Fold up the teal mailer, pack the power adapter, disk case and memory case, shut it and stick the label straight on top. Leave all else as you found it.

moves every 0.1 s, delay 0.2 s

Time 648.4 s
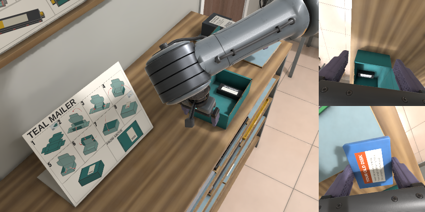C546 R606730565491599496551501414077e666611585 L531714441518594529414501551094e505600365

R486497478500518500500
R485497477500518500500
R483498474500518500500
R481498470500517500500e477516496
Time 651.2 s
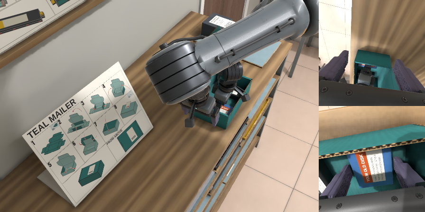C546 R556755488492599506449501414085e606652538 L531714441518594529414501551094e505600365

hold
hold
R501478500
R502456500e503495514
R503448503500499500500e501493514
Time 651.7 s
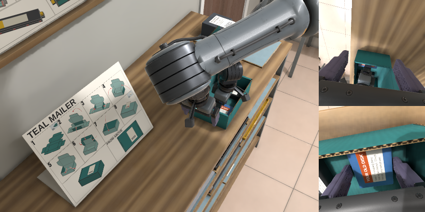C546 R556752487492599506449501414085e606652539 L531714441518594529414501551094e505600365

R506452507500497499509e501494513
R514464520501492498500e506492520
R522478534501487496500e511488530
R526490543501485495500e512479538
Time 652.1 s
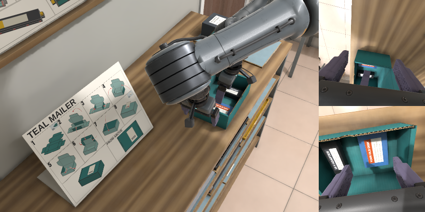C546 R560732492492600505454501411085e608649547 L531714441518594529414501551094e505600365

R528497545502484495500e515477539
R527499545501483495500e517475537
R528499545501483495500e518474536
R527499546501484495500e522475532
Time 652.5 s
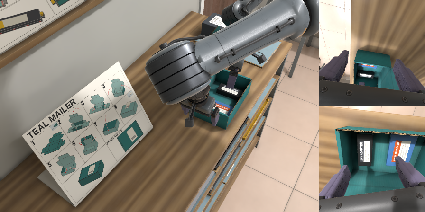C546 R572729510498600506477505403094e615639564 L531714441518594529414501551094e505600365

R528499545501484495500e527479527
R528499544501484495500e529480524
R527499545501484496500e530480521
R526500546501483496500e531481518
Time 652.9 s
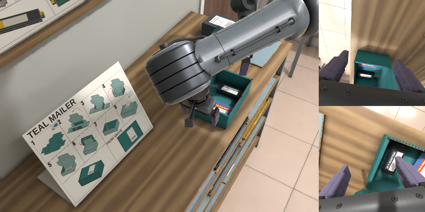C546 R584728530503600507503507400094e627629576 L531714441518594529414501551094e505600365

R526501545501484496500e532483515
R525501546501484496500e531484512
R525502547501484495500e528484510
R523503547501485496500e524483508
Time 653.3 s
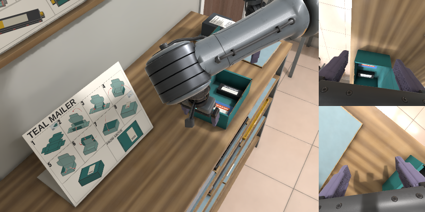C546 R596729550507599510528507404094e641621583 L531714441518594529414501551094e505600365

R523504546501485496500
R523504548502485496500
R522504548501485496500
R522504547501485496500
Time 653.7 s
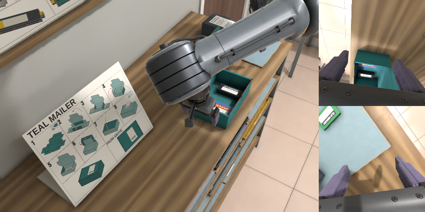C546 R607730571511598514550506413094e651614586 L531714441518594529414501551094e505600365

R522504547501485496500
R522505547501485496500
R521505548501485496500e509491502
R522504547501485496500e507491502
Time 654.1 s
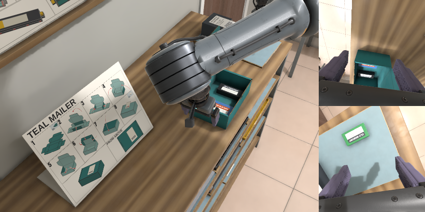C546 R617732592514598517568503427094e658610587 L531714441518594529414501551094e505600365

R520503544502486497500e506494501
R512502527501491498500
R504501509
hold
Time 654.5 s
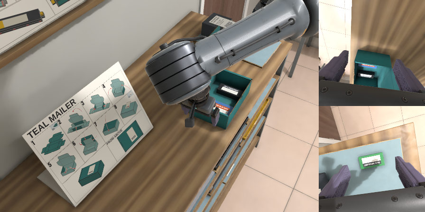C546 R625734609515597521581500441094e660607587 L531714441518594529414501551094e505600365

R500500499
hold
hold
hold
R499500500
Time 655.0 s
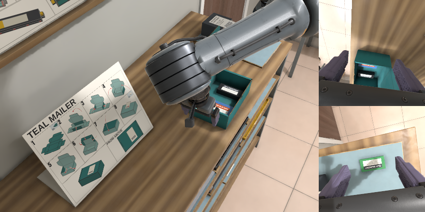C546 R625734609515597521581500442094e660607587 L531714441518594529414501551094e505600365

hold
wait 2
R498509498495500503500
R496518496490500507500
R495521496489500508500
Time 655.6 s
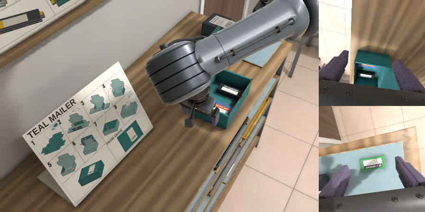C546 R624734609514597520581500442094e660608587 L531714441518594529414501551094e505600365

R494522496489500508500
R495527496491500507500
R498531498494500505500
R499525498
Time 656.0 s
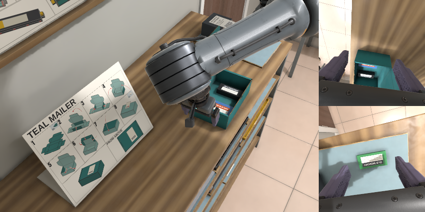C546 R622744608503600504581500441094e657614586 L531714441518594529414501551094e505600365

R499515499
R500506501
hold
R500500500
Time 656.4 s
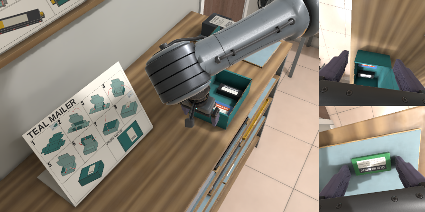C546 R622754607500600500581500441094e654620584 L531714441518594529414501551094e505600365

R500500500500500500460
R500500500500500500460
R500500500500500500460
hold
hold
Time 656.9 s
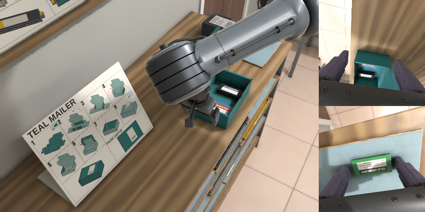C546 R622754607500600501581501442094e654620584 L531714441518594529414501551094e505600365

R500500500500500500460
R500500500500500500490
R500500500500500500490
R500496500500500500490
R500478500
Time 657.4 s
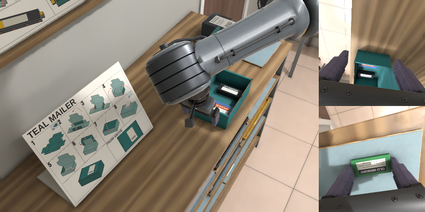C546 R622754607500600500581501441075e654620584 L531714441518594529414501551094e505600365

R500462501
R501471502
hold
hold
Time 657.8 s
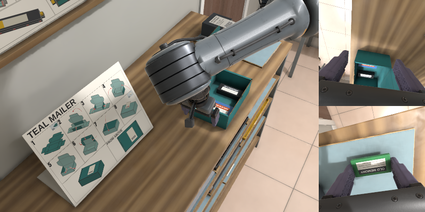C546 R622743607499600501581501441075e660612586 L531714441518594529414501551094e505600365

R500500500
hold
hold
hold
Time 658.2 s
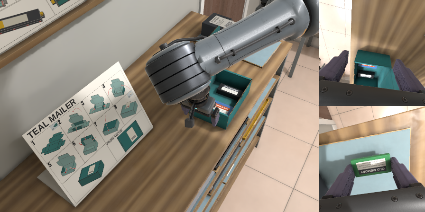C546 R622742607500600500581500442075e660612586 L531714441518594529414501551094e505600365

R493484484
R486470467500499500500
R482471459e508484503
R480479454500499500500e501492502
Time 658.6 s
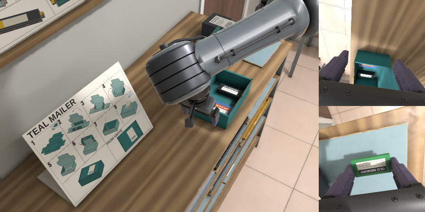C546 R619736600500600501581501442075e664608587 L531714441518594529414501551094e505600365

R478488451500498500500e493501501
R478495449e487506501
R478497449499499500500
R478497450499499500500
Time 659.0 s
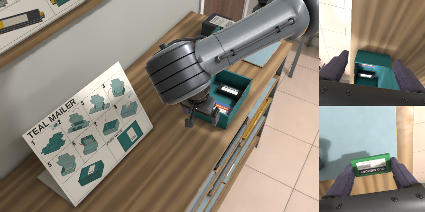C546 R609730579499600501583501444075e662607587 L531714441518594529414501551094e505600365

R478498450500498500500
R477498450
R476498450499499500500
R475498451499499499500e461518493
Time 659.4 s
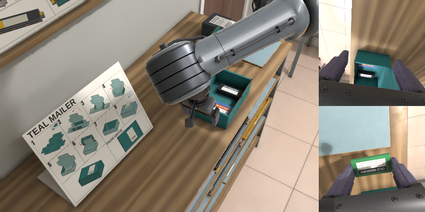C546 R599728557499600501584501445075e651613586 L531714441518594529414501551094e505600365

R474499452500499499500e456518490
R471500453500499500500e456520485
R471500453500499500500e457520481
R471500454500499500500e456519478
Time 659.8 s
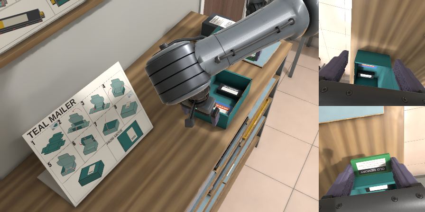C546 R587728536500600500585500447075e634622582 L531714441518594529414501551094e505600365

R471500454500499500500e456517475
R471500454500499500500
R471501453500499500500
R473506456500499500500
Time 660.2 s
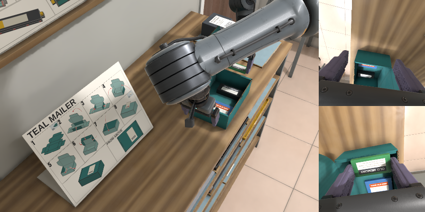C546 R574728516500600500585500448075e614630571 L531714441518594529414501551094e505600365

R481523468
R489541482
R496551493e497518479
R499551499e500516482
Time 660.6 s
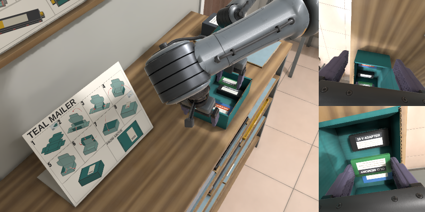C546 R565738502500600500586500449075e603638557 L531714441518594529414501551094e505600365

R500538502
R501523502500499501510
R500510502500500501508
hold
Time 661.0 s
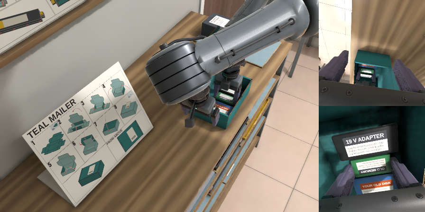C546 R564755501500600501586500449075e603643551 L531714441518594529414501551094e505600365

R501500501500500500500
hold
R500500500
hold
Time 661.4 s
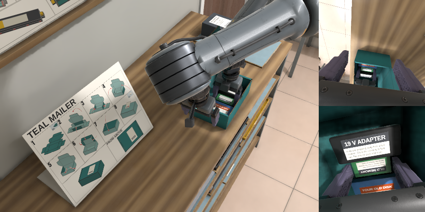C546 R564755501500600500586501449083e603643551 L531714441518594529414501551094e505600365

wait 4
R501500500
hold
hold
hold
R500477500 L492498509507500495466e504501493
R500453499 L484495519513500491500e507504489
R499445499 L479493522515499490500e505504493
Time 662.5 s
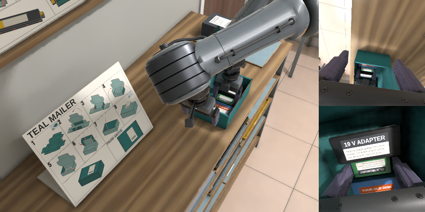C546 R565752501500600500586500449083e604642552 L530714442521592532414501551094e505601364

R500446498 L480493522516499490500e501502499
R500445498e490479513 L481493522516499491500
R500445499e480468512 L481493522516500491500
R500446499e472456511 L480492522516500490500
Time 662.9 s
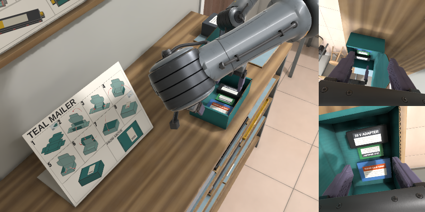C546 R565727500499600500586501449083e602634560 L521711452533578552414502551060e506602363

R500445499e470447509 L478493522515499490500
R500445499e471442506 L473495526514499491500
R498446500e474437504 L469499531512500493500
R492447502500500498500e479434502 L471504536507500496500
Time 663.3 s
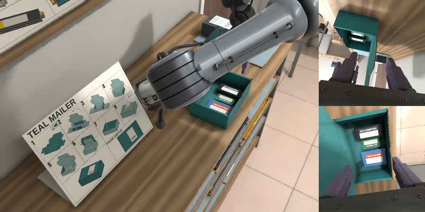C546 R565703500499600500586501449083e590612564 L511708463543559568414504551060e505608369

R484449505499500497462e484430498 L480509539
R474456509498500496500e491434497 L501513541
R466464513498500496500e497453497 L518512539
R459479519e499476498 L517508523500499500500
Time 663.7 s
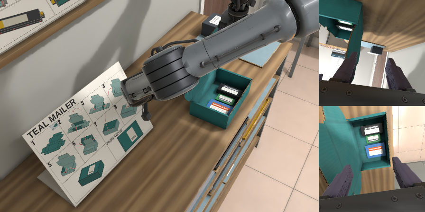C546 R558682502502600499586498449083e583583564 L504712480546553572415504552060e502616384

R457496521 L506503506
R469521516
R484537509500500500500
R495529504 L501500500
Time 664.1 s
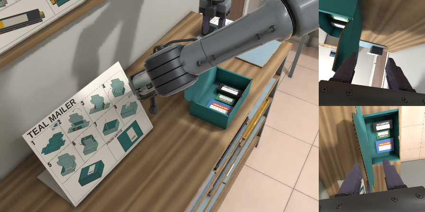C546 R542680510504600498586495449045e582580562 L508714486545553572414504551060e502618388

hold
hold
R500500500500500501460
R500500500500500500460
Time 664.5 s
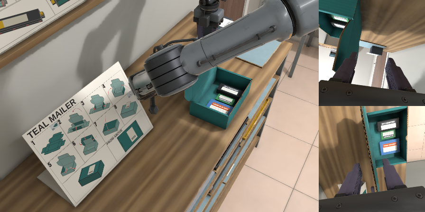C546 R540687511504600498586495449045e581584561 L508714486545553572414504551060e502618388

R500500500500500500460
hold
R500500500500500500462
hold
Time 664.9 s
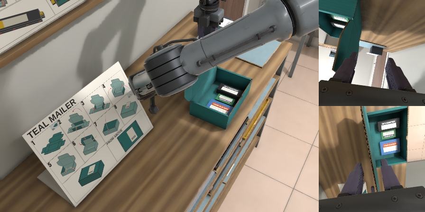C546 R540687511504600498586495449023e581584561 L508714486545553572414504551060e502618388

hold
hold
hold
hold
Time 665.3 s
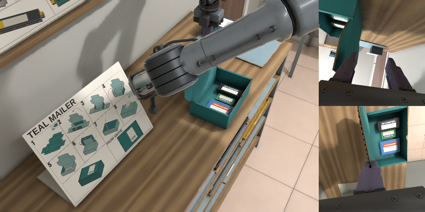C546 R540687511504600498586495449002e581584561 L508714486545553572414504551060e502618388

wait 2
L512500493
L523499487
L529499487
L530499493
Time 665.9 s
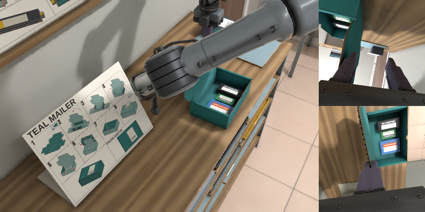C546 R540687511504600498586495449002e581584561 L513713483545553572414504551060e503618384

L532499501
L532499508
L528500515
L523500522500502500500
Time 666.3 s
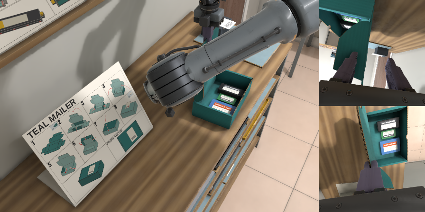C546 R541688511505600497587494451002e581584561 L525713483544553572414504550059e505618380

L516499529501504500500
L510500530501505500500
R499500499 L504500519
L501500507500501500500
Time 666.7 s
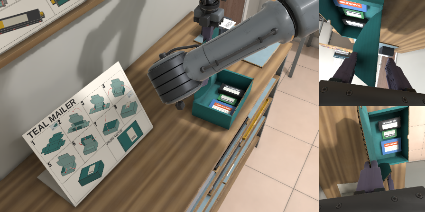C546 R540688512505600498586495450002e581584562 L533713493549552570417504555060e504622389

hold
L500500500500500500460
L500500500500500500460
L499500500500500500460
hold
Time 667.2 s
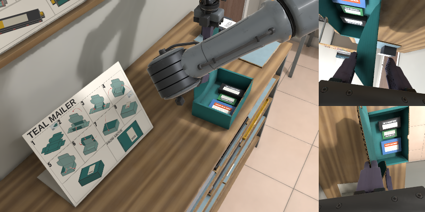C546 R540688512504600498586495449002e581584561 L534713494550552569417504556060e504622390

L499499501500499500460
L499499500500499500468
hold
hold
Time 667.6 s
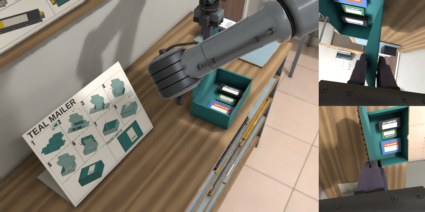C546 R540687511504600498586495449002e581584561 L533713495549553570417504556011e504622390

L500500500
hold
hold
R500500502500501501510
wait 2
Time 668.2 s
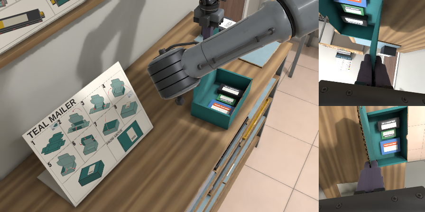C546 R540687511505600497586495449002e581584561 L533713495550552569417504556009e504622391

hold
hold
hold
R501492504499500501500
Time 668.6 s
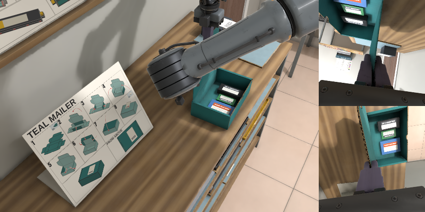C546 R540687511504600498586495449012e581584562 L533713494550552569417504556009e504622390

R503478512496500502500
R506476525493500505500
R509489537489501507500e550495544
R513500543486501508500e560503545 Le497498502
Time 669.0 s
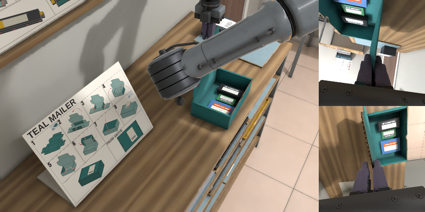C546 R541681515501600494586496449012e589581570 L533713494549552569417504556009e504622390

R513502545486500509500e566507541
R512504543486500509500e563511531
R511510538485500509500e557514521
R510515531485501510500
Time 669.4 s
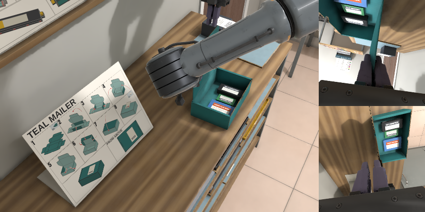C546 R547681534488596474586497449012e616583587 L533713494549552569417504556009e503622391

R509519525485501510500
R508523520485500510500
R507525517485500510500
R508526515485501510500
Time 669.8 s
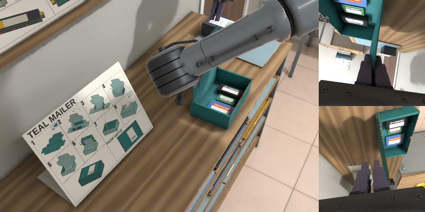C546 R551688546475585454586498449012e634592591 L533713494549552569417504556009e504621391

R508525515485501510500
R507526514485501509500
R505527513485501510500
R500528501488501508500
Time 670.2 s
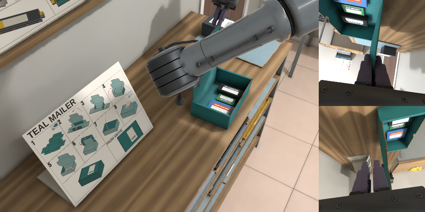C546 R555699553463567436586499449012e640602590 L533713494549552569417504556009e504621391

R490530482493500504500
R492523472497500502500
R509510476
R524501483e519494505
